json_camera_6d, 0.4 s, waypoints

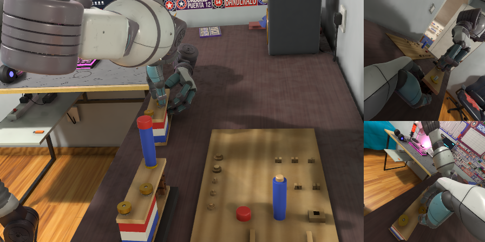R -63 -73 1271, 10 88 46, -21 -43 88, 33, tips 21 31 153, 34 85 155, 9 85 154. L -57 -53 1400, -64 68 -35, -68 -29 67, 38, tips 22 -28 153, 30 -85 154, 6 -88 154. Base. Camera 634, -10 -88 -46
{"right": {"position": [-0.063, -0.073, 1.271], "rotation": [-0.972, 0.187, -0.143, -0.213, -0.434, 0.876], "gripper": 0.033, "thumb": [0.021, 0.031, 0.153], "index": [0.034, 0.085, 0.155], "middle": [0.009, 0.085, 0.154]}, "left": {"position": [-0.057, -0.053, 1.400], "rotation": [-0.356, -0.669, -0.652, -0.683, -0.290, 0.671], "gripper": 0.038, "thumb": [0.022, -0.028, 0.153], "index": [0.030, -0.085, 0.154], "middle": [0.006, -0.088, 0.154]}, "base": [0.000, 0.000, 0.000]}

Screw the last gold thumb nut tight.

{"right": {"position": [-0.061, -0.074, 1.272], "rotation": [-0.665, 0.398, -0.632, -0.741, -0.248, 0.624], "gripper": 0.034, "thumb": [0.021, 0.031, 0.153], "index": [0.034, 0.085, 0.155], "middle": [0.009, 0.085, 0.154]}, "left": {"position": [-0.057, -0.053, 1.399], "rotation": [-0.358, -0.669, -0.651, -0.682, -0.289, 0.672], "gripper": 0.023, "thumb": [0.022, -0.038, 0.152], "index": [0.029, -0.079, 0.153], "middle": [0.006, -0.084, 0.153]}, "base": [0.000, 0.000, 0.000]}
